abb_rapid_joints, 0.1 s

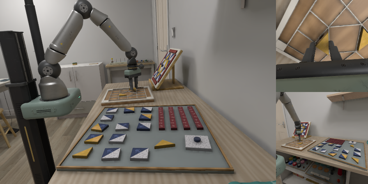R joints -13 31 3 110 -2 39 63, 504 132 47, 0 0 -100, -71 -71 0, 33. Torso joints 471. Base. Camera 501 -1020 337, 2 96 -27, 100 -4 -7
MoveAbsJ [-13.0,31.0,3.4,110.4,-2.4,38.6,62.8], vmax, fine, tool0;
g_MoveTo 33.4;
Set_torso [471.2];
Set_base [0.0,0.0,0.0];

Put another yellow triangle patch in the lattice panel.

MoveAbsJ [-13.0,31.7,3.5,110.5,-2.5,37.9,62.3], vmax, fine, tool0;
g_MoveTo 31.4;
